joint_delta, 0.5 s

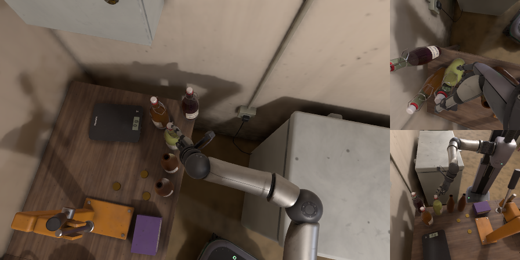R joints 120 73 58 91 69 62 43, 581 -448 222, 88 -38 -27, -29 1 -96, 65, tips 13 -11 103, 19 97 101, 5 36 63, -9 34 55. Torso joints 698. Camera 416 -283 1037, 15 -24 -96, -85 -52 0

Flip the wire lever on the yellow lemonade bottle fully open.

R447472517460493468510500t500500500i500502499m500500500r500500500
